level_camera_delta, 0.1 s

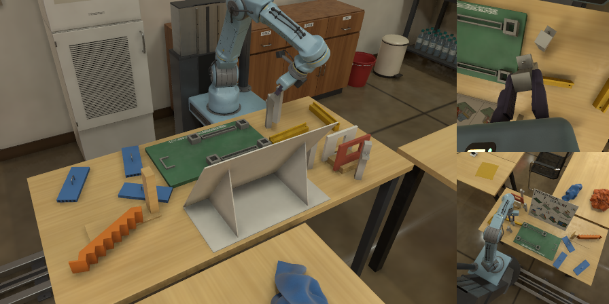R 208 613 1200, -41 86 30, 60 1 80, 21. Base. Camera 809, 1 60 80, 100 -2 0

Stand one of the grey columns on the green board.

R481499504501481501491
